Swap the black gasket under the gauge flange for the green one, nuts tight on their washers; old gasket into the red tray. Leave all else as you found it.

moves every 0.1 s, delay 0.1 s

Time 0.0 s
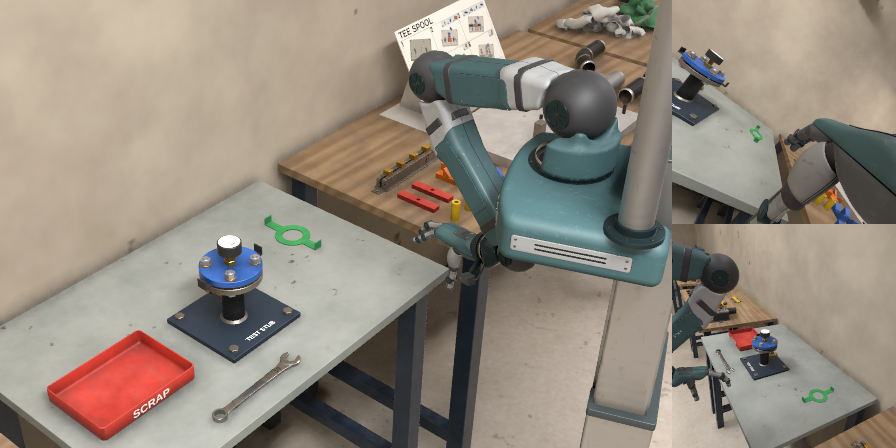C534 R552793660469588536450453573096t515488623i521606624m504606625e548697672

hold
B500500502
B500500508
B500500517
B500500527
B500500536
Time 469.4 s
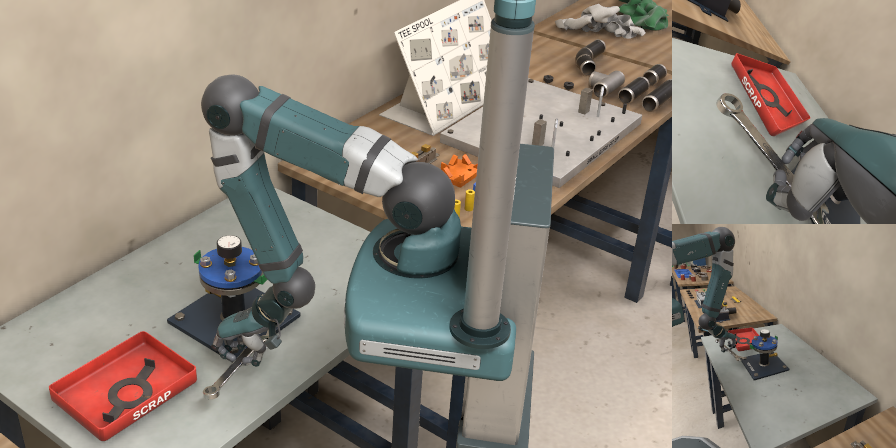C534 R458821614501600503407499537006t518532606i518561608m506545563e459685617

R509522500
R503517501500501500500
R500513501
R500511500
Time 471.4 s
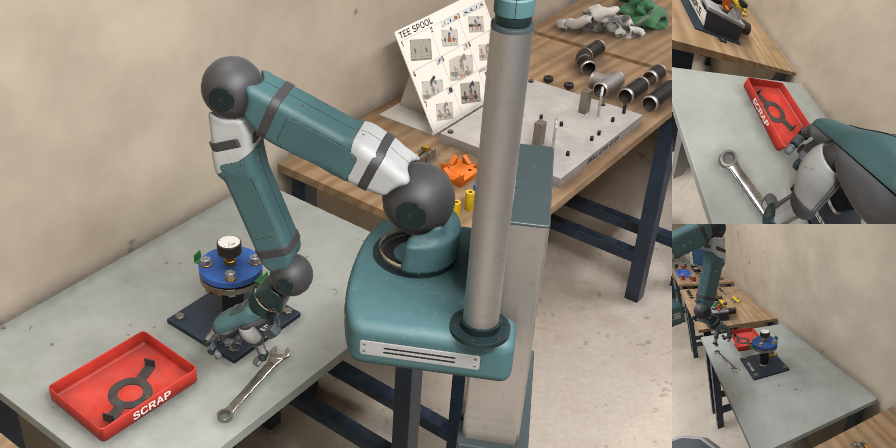C534 R455808603504600499404504528041t513508618i515586618m506543573e462668605

R488472484499495499500
R490478488499496499500
R493484491500497499500
R496492495
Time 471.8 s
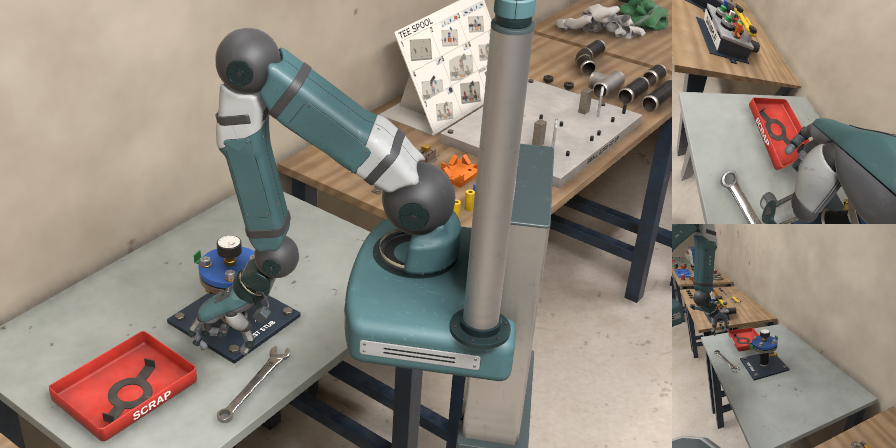C534 R450796597505600499402505521041t515509618i515586618m506543574e469654597

R499497498
R499500499500500500500
hold
R500500500
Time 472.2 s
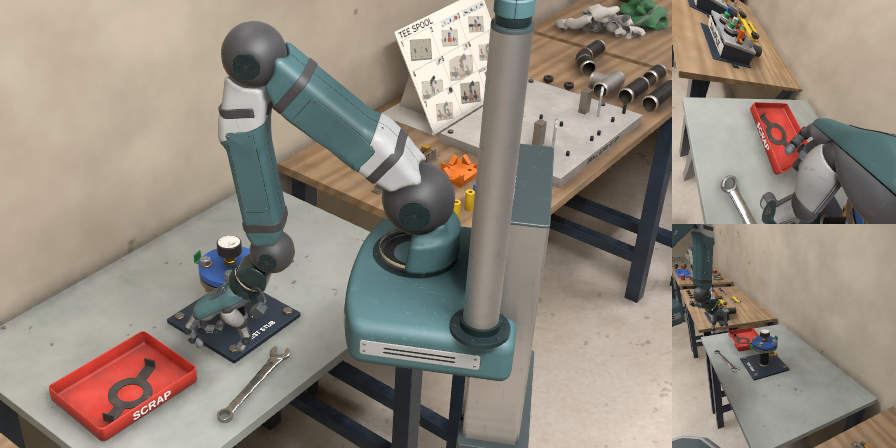C534 R449794596506600499402506519041t515508618i515586618m506543574e471652596

hold
hold
hold
hold
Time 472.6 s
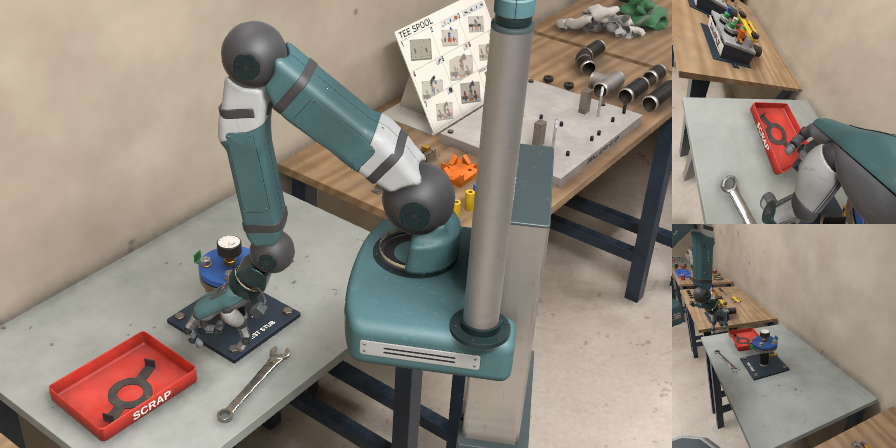C534 R449794596506600499402506520041t515508618i515586618m506543574e471652596

hold
hold
hold
hold
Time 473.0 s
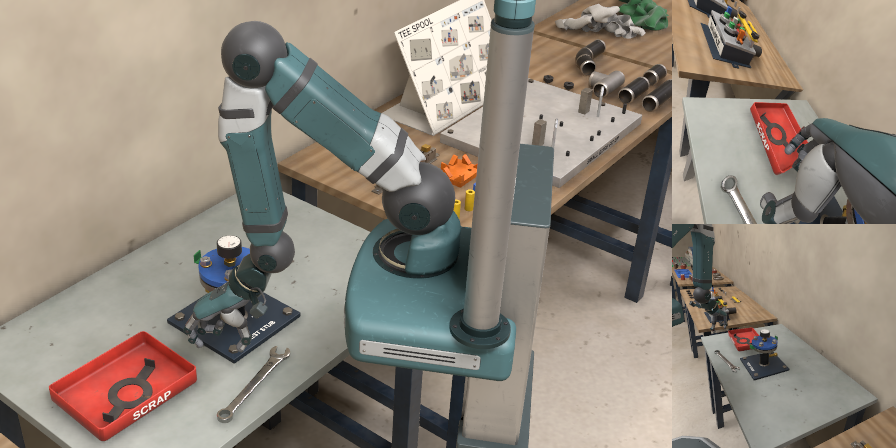C534 R449794596506600499402506520041t515508618i515586618m506543574e471652596

done
